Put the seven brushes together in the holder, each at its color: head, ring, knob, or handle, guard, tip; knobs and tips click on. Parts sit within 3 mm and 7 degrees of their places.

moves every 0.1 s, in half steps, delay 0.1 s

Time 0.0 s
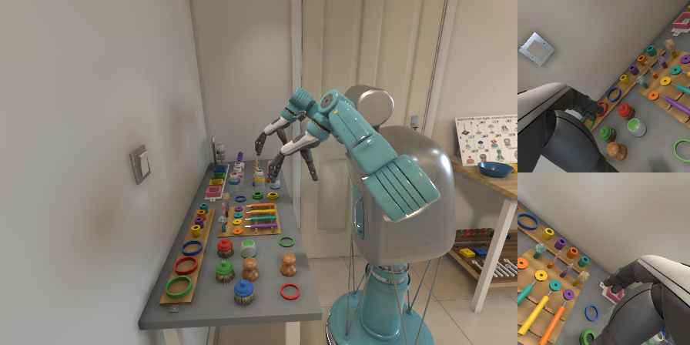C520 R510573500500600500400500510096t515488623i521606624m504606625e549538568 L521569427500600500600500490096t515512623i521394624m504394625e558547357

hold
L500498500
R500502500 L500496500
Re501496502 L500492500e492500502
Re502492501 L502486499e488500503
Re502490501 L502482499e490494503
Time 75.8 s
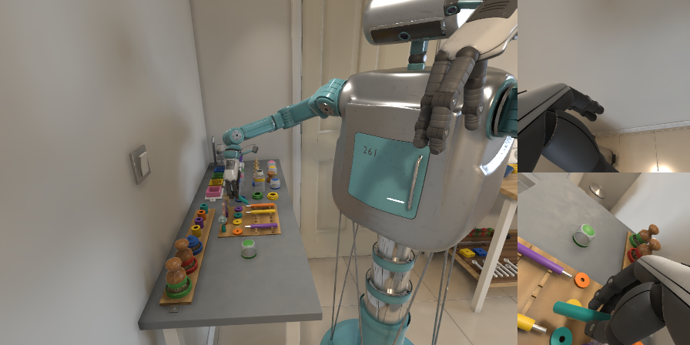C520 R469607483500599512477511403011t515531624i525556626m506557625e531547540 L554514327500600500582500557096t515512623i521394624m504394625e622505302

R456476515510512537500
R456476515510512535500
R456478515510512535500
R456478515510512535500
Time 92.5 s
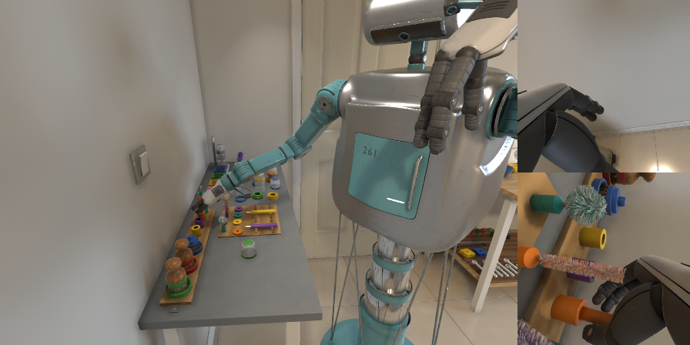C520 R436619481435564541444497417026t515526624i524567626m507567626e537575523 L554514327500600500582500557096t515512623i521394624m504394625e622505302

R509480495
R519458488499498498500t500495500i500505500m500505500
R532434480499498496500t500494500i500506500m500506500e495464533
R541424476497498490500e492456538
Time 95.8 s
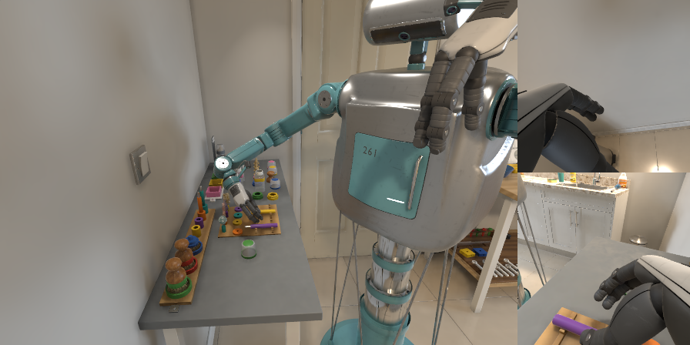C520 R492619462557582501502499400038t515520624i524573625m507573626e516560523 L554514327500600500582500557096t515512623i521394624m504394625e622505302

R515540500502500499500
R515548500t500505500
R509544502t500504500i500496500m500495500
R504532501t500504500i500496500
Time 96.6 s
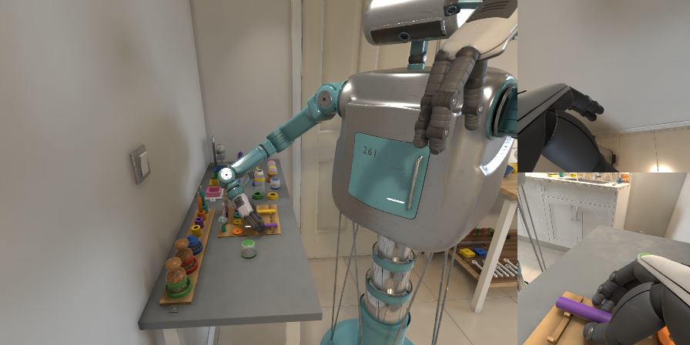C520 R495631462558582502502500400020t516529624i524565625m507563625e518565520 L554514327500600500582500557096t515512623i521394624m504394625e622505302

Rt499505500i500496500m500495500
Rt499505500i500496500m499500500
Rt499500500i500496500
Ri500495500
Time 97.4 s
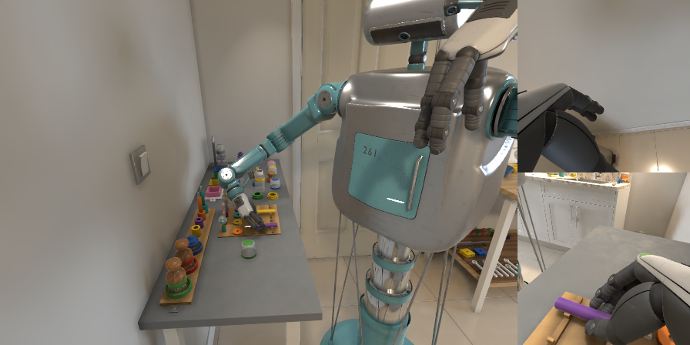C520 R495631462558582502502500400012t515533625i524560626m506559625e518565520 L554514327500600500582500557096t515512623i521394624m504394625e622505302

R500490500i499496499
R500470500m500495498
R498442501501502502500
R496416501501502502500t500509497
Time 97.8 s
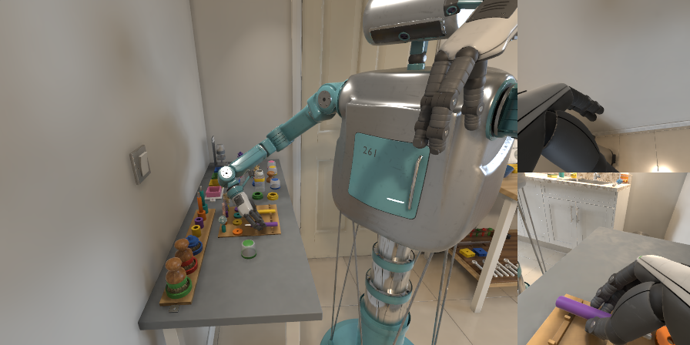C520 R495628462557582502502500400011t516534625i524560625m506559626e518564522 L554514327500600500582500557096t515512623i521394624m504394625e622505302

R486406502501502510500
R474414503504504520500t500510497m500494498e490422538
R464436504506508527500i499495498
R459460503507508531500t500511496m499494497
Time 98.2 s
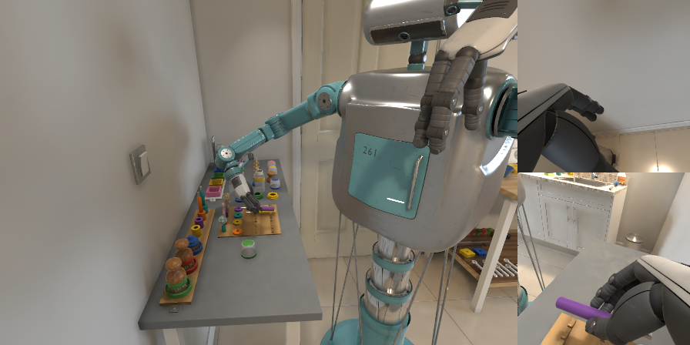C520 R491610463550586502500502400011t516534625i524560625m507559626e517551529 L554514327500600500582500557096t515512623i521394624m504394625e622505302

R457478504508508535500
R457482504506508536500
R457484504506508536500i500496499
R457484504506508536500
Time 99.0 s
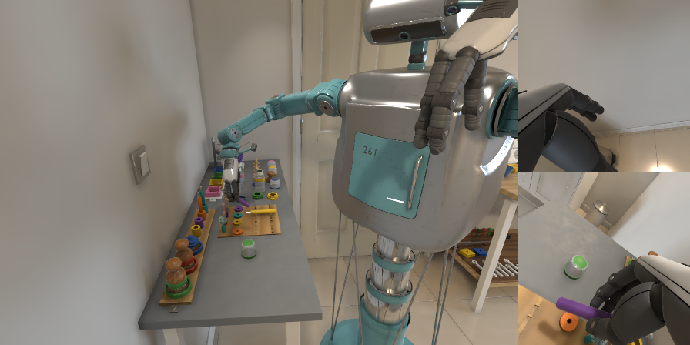C520 R472601465503600508485508401010t515534624i524560625m506559625e518535536 L554514327500600500582500557096t515512623i521394624m504394625e622505302

R458486506506510536500
R457486504508508535500
R457486504508508535500
R457486502508508535500
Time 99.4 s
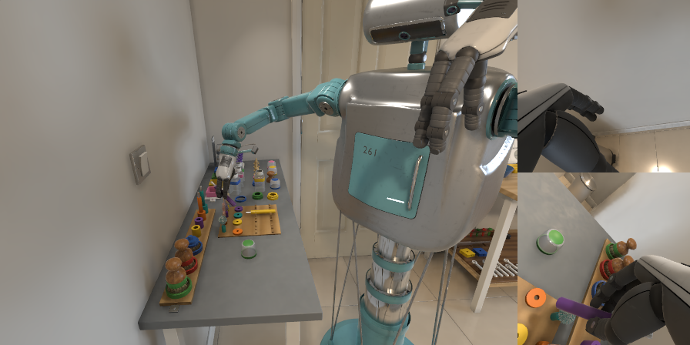C520 R462598466478597513477508403010t515534624i524560625m506559625e520537537 L554514327500600500582500557096t515512623i521394624m504394625e622505302

R457488504506508536500
R457488504506508536500
R457488504508508535500
R457488504508508535500e498516494
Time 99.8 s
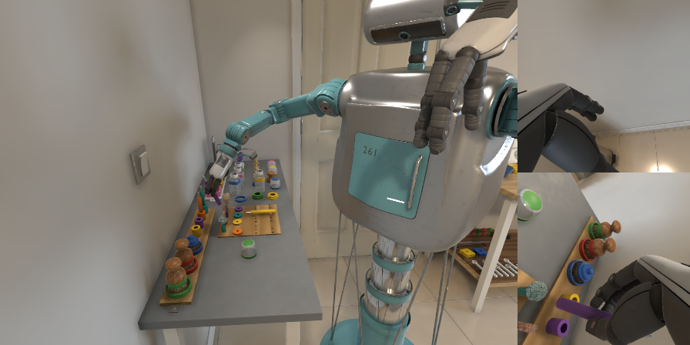C520 R452595466455587520469506405010t515534624i524560625m506559625e521540537 L554514327500600500582500557096t515512623i521394624m504394625e622505302

R455494504508508535500
R455506504508508535500
R459528503506508534500
R466560504504506530500t500510497i499495498
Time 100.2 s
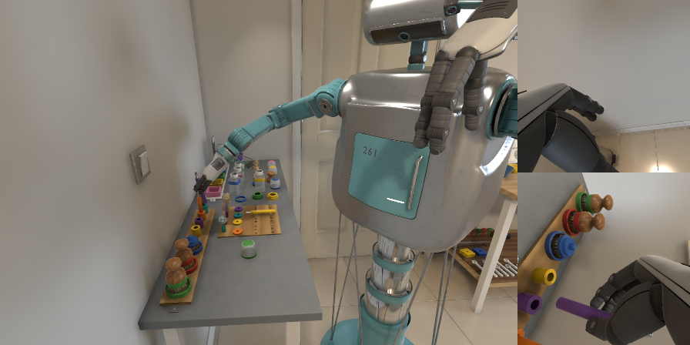C520 R442593467437572528462502407010t515534624i524560625m506559625e521546535 L554514327500600500582500557096t515512623i521394624m504394625e622505302

R477570500504504520500
R491560498
R499538498503500503500
R500518500
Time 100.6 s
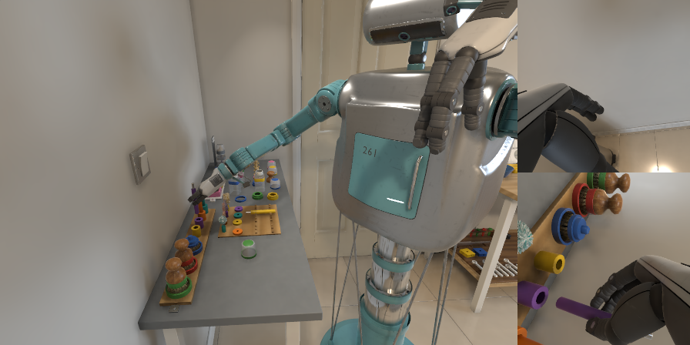C520 R436605468428562531459498409010t515534624i524560625m506559625e526562529 L554514327500600500582500557096t515512623i521394624m504394625e622505302

hold
R501500502
hold
hold
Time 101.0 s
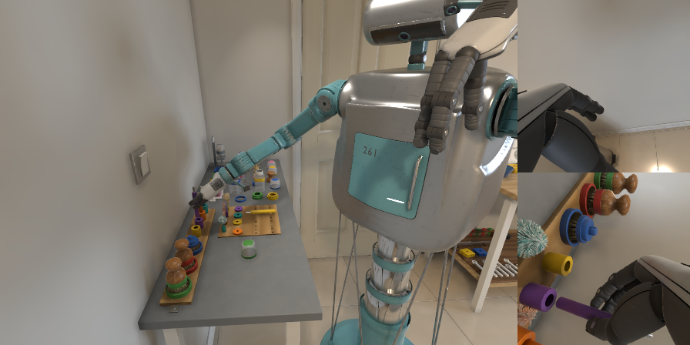C520 R436607468427561532459499409010t515534624i524560625m506559625e527564528 L554514327500600500582500557096t515512623i521394624m504394625e622505302

R500508500502500499500
R502516499506500498500
R502520499
R502520499
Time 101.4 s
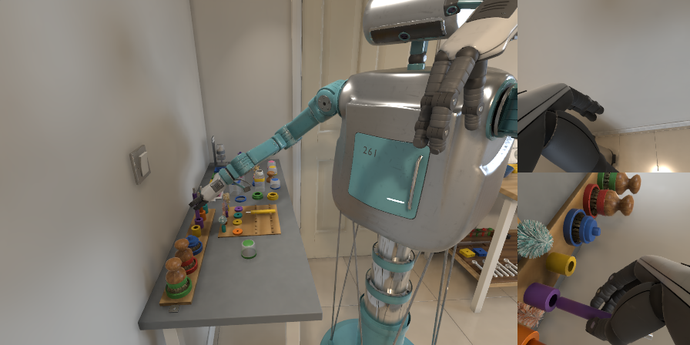C520 R436609468428561533459501409010t515534624i524560625m506559625e527565527 L554514327500600500582500557096t515512623i521394624m504394625e622505302

R500514500
hold
R500500500
hold
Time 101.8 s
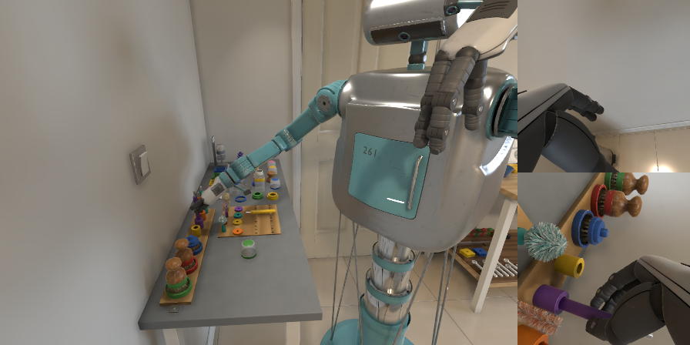C520 R437612468428561533459502409010t515534624i524560625m506559625e527566526 L554514327500600500582500557096t515512623i521394624m504394625e622505302

hold
R500514500
R500530500
R500536500
R500532500
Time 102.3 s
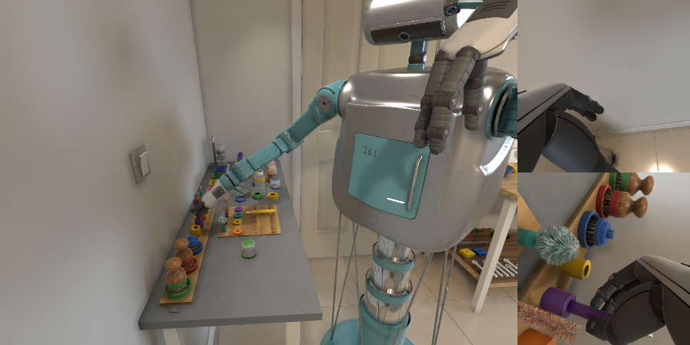C520 R437616468428561533459502409010t515534624i524560625m506559625e528568525 L554514327500600500582500557096t515512623i521394624m504394625e622505302

R502520499
hold
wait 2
Rt500505499i500498500m500497499
R500500500499498498500t500499500i500499500m500499500
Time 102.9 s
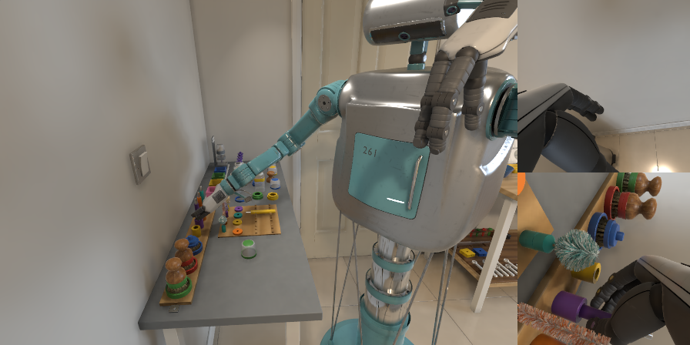C520 R437619468428560533459502409010t515534624i524560625m506559625e530571524 L554514327500600500582500557096t515512623i521394624m504394625e622505302

Ri500501500m500501500
Rt500499500i500502500m500502500
R499500502t500499500i500503500m500503500
Rt500498500i500503500m500503500
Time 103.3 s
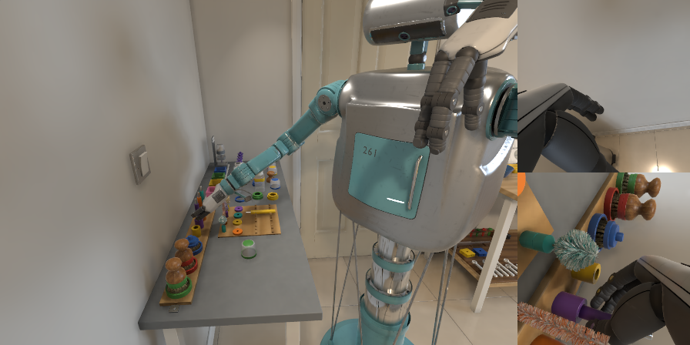C520 R437619468428561532460502408013t515532624i524561625m506560625e529570524 L554514327500600500582500557096t515512623i521394624m504394625e622505302

Rt500494500i500505500m500506500
Rt500495500
hold
hold
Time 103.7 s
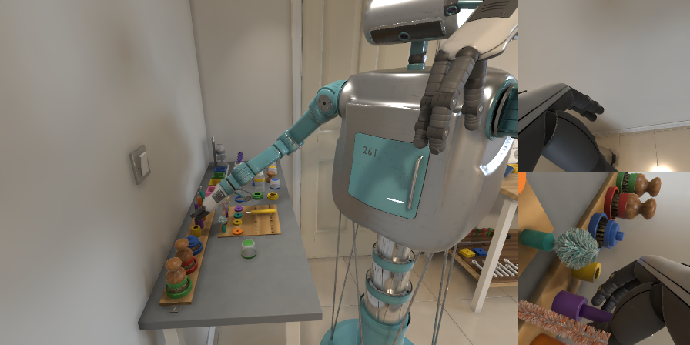C520 R437619468428561533460502408023t515528625i524566625m506566625e529570524 L554514327500600500582500557096t515512623i521394624m504394625e622505302

Ri500501500
hold
Re512518490
Re526534480
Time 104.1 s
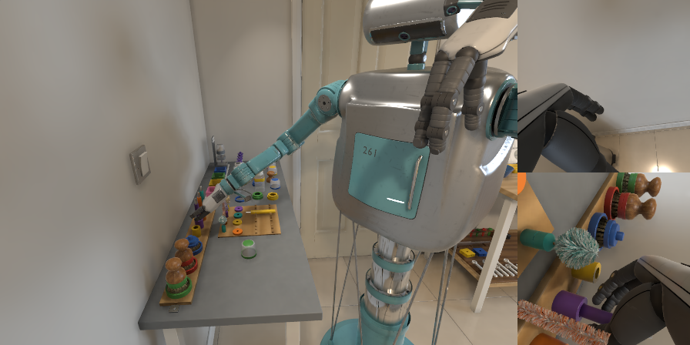C520 R437619468428561533460502408025t515527624i524567625m506567625e529570524 L554514327500600500582500557096t515512623i521394624m504394625e622505302

Re530540475
Re529538471
Re529536469
hold
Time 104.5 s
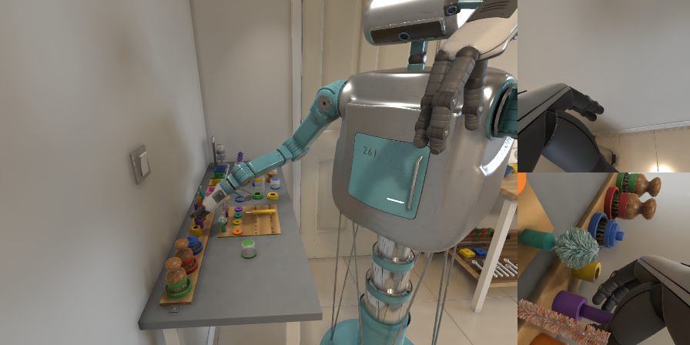C520 R437619468428561533460502408026t515526624i524567625m506567625e535577520 L554514327500600500582500557096t515512623i521394624m504394625e622505302

hold
hold
R513482494t500499500i500501500m501501500
R528464488t500494500i500506500m501507500
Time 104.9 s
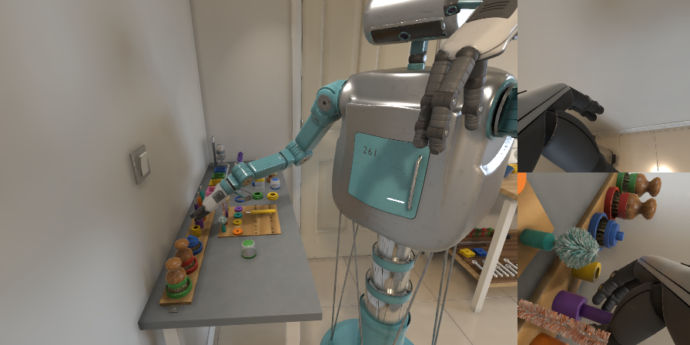C520 R437619468428561533460502408026t515526624i524567625m506567625e537579517 L554514327500600500582500557096t515512623i521394624m504394625e622505302

R549448484
R568446485501500498500t500495500m500505500
R587460492500500494500e552498522
R598482501497498488500e562492528
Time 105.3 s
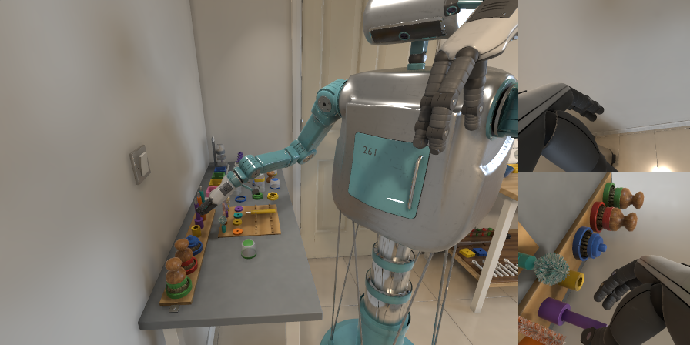C520 R446609465428561533460502408037t515521625i524573625m507573626e542579521 L554514327500600500582500557096t515512623i521394624m504394625e622505302

R593496511494496481500
R578500517494494471500
R558504521494492464500
R541504521494492464500
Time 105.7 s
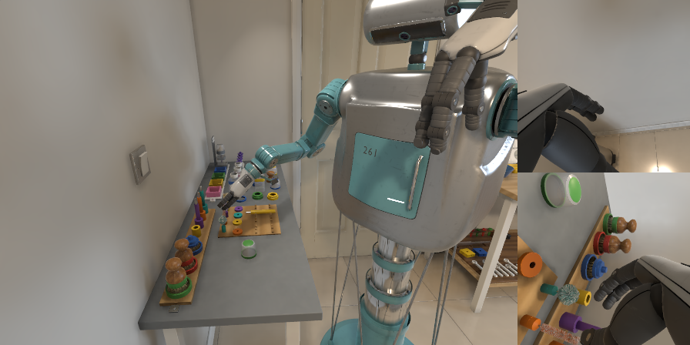C520 R466607467436572529463504407038t515521624i524573625m507573626e551574529 L554514327500600500582500557096t515512623i521394624m504394625e622505302

R529504521492492465500
R523504521491492463500
R519504522491492463500
R517504522491494463500
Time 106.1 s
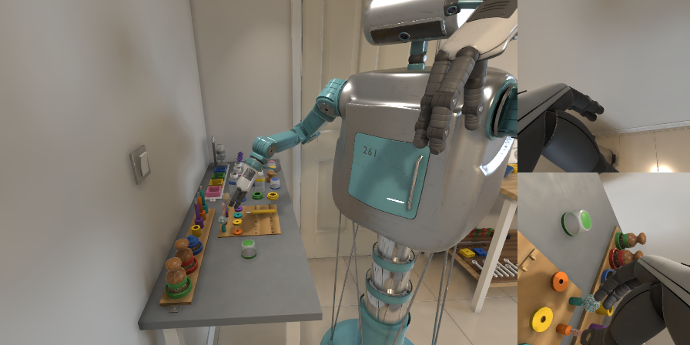C520 R474609471456587521471508405038t515521624i524573625m507573626e547561538 L554514327500600500582500557096t515512623i521394624m504394625e622505302

R516504520492494465500
R516504520492492465500
R514504519491492463500
R514504521493492462500
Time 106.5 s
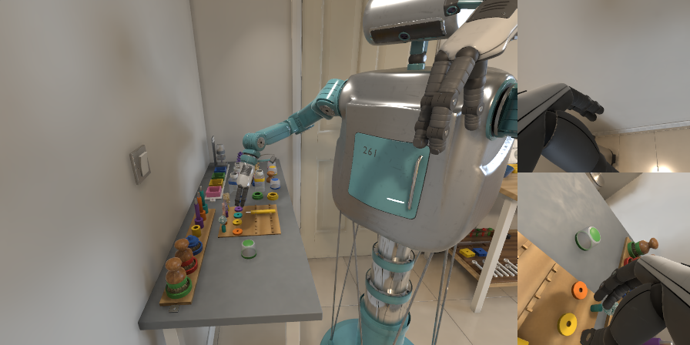C520 R478610475479597514478509403038t515521624i524573625m507573626e542552541 L554514327500600500582500557096t515512623i521394624m504394625e622505302

R514506519494492464500
R516506518492492465500
R516506520491494463500
R516506520491494463500
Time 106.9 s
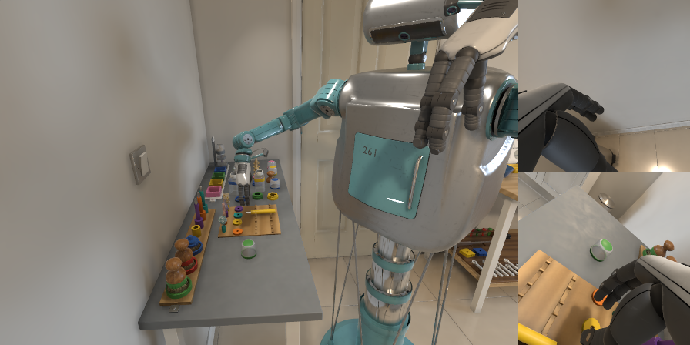C520 R482611479504600509487509401038t515521624i524573625m507573626e536548541 L554514327500600500582500557096t515512623i521394624m504394625e622505302

R514508519492492465500
R514508519492492465500
R516508520494492464500
R516508520494492464500
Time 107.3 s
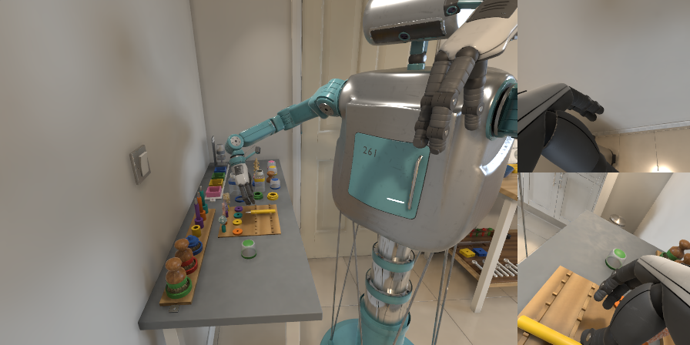C520 R486613483530595503494505400038t515521624i524573625m507573626e529547539 L554514327500600500582500557096t515512623i521394624m504394625e622505302

R514512519492492465500
R513518517493494469500
R510526514496496478500
R506532507498498486500
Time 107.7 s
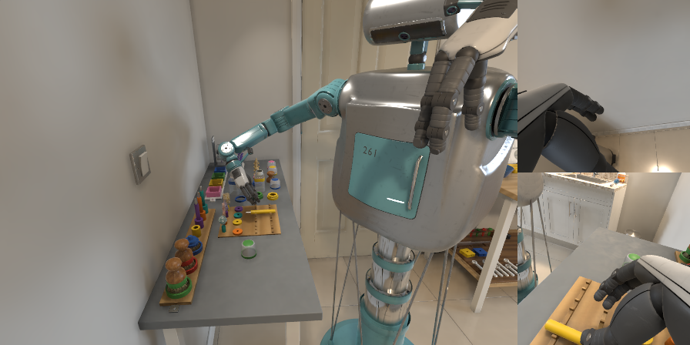C520 R490615487553585501500501400038t515521624i524573625m507573626e523549534 L554514327500600500582500557096t515512623i521394624m504394625e622505302

R502524501
hold
hold
hold
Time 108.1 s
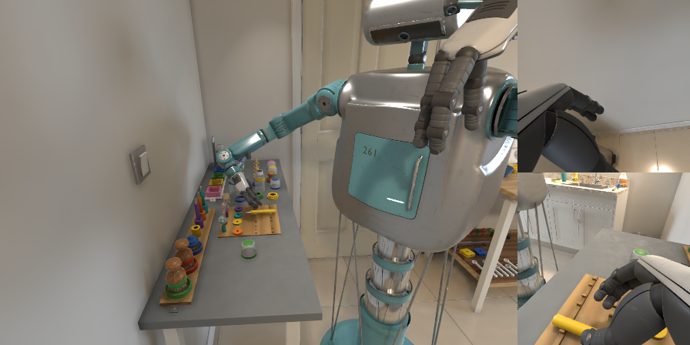C520 R491619488558582501501500400038t515521624i524573625m507573626e521554531 L554514327500600500582500557096t515512623i521394624m504394625e622505302

R509520502500498500500t500507500i500495500m500494500
R515538502
R515548500
R510544499t500505500i500495500m500494500
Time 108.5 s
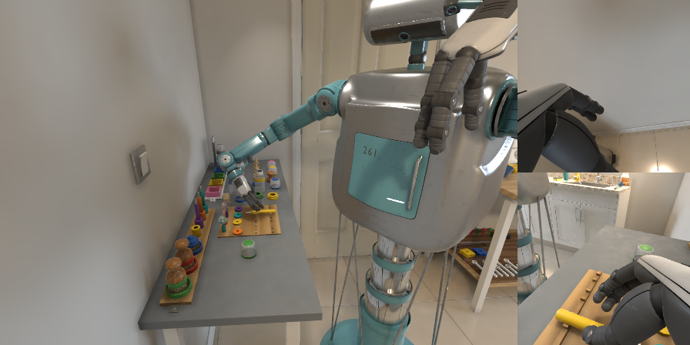C520 R493624488558582501502500400028t515526625i524569625m507568626e522556530 L554514327500600500582500557096t515512623i521394624m504394625e622505302

R506534498t500505500i500495500m500494500
R502520499i500495500m500494500
Rt500504500i500495500m500494500
Rt500505500i500495500m500494500
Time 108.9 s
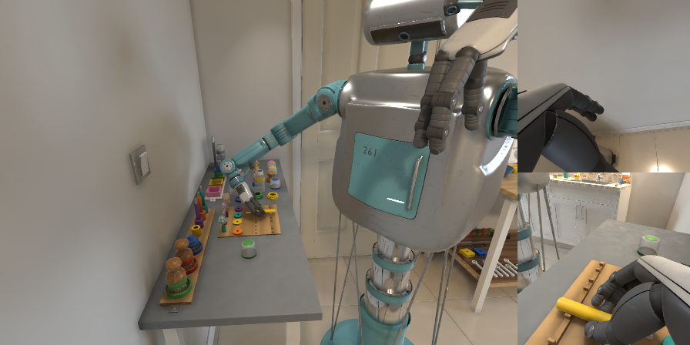C520 R494631488558581501502500400017t515531625i524564625m507562626e523560528 L554514327500600500582500557096t515512623i521394624m504394625e622505302

Ri500495500m500494500
Rt500500499i500495500m500499499
Rt500499499
Rt500507498i499499499m500496498
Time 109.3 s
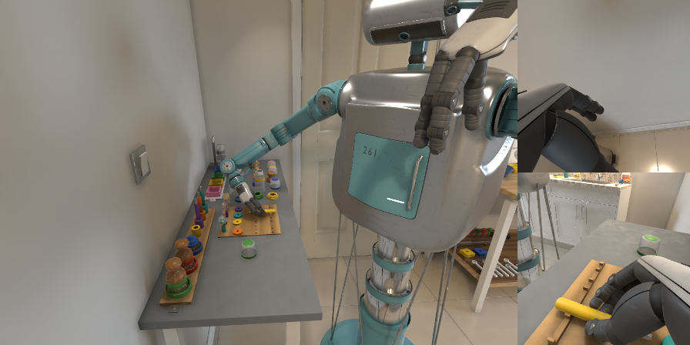C520 R494631488558582501502500400012t515532625i525559626m507559626e523560528 L554514327500600500582500557096t515512623i521394624m504394625e622505302

Rt501511498i499498499m499494498
hold
Ri499497499
Ri499496499m500494498
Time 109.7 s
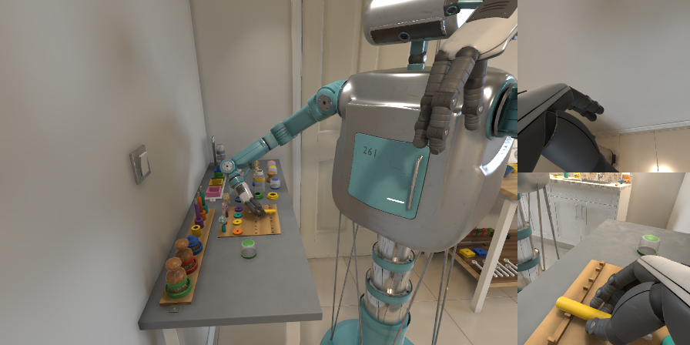C520 R494630488558582501502500400011t515534625i524560626m506559626e523560528 L554514327500600500582500557096t515512623i521394624m504394625e622505302

R500502500
R498490501501500502500
R498470499t500509497i499496498
R487458491501500510500
R474458482500502523500t500510497e501456527
R462460476499502534500
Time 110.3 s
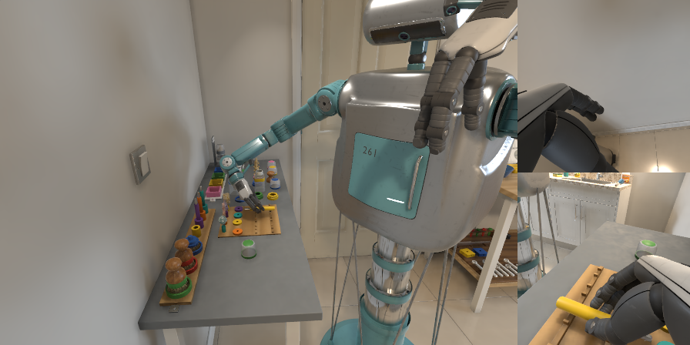C520 R493626488555584502502501400011t515533625i524559625m507559626e523557531 L554514327500600500582500557096t515512623i521394624m504394625e622505302

R457460473500502535500m499494497
R456462471500502535500
R457462473500502535500i500496499
R459464472500502535500
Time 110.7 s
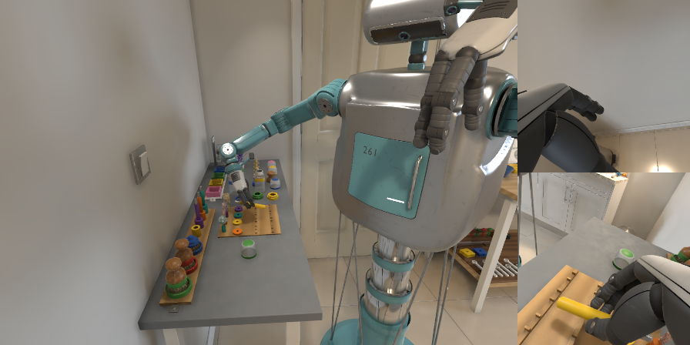C520 R484618482533595501501501400010t515533624i523559625m506558626e523548535 L554514327500600500582500557096t515512623i521394624m504394625e622505302

R459464472500502537500
R456464471500502537500
R457464473500502537500
R457464473500502535500
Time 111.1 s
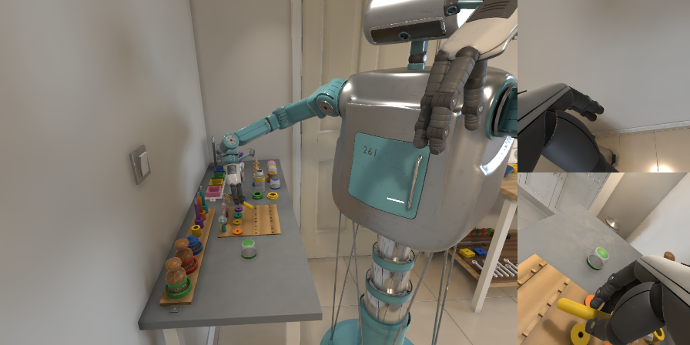C520 R474610476506600501499501400010t515534624i524559625m506558626e525545537 L554514327500600500582500557096t515512623i521394624m504394625e622505302

R459464472500502535500
R458464470500502537500
R458466470500502537500e496492501
R457466473500502537500
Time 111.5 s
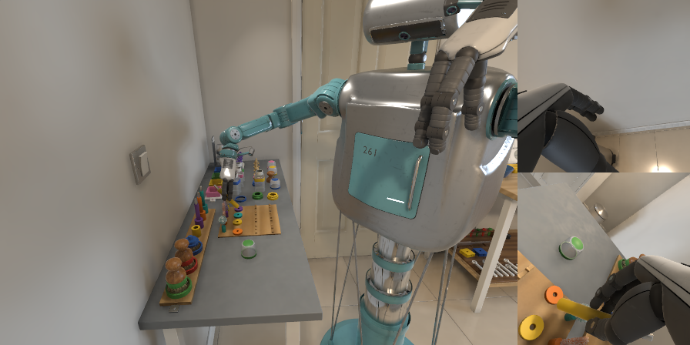C520 R464602470480598501498501400010t515534624i524559625m506558626e526545538 L554514327500600500582500557096t515512623i521394624m504394625e622505302

R457466473500502535500
R457466473500502535500
R459468472500502537500
R456472471500502537500
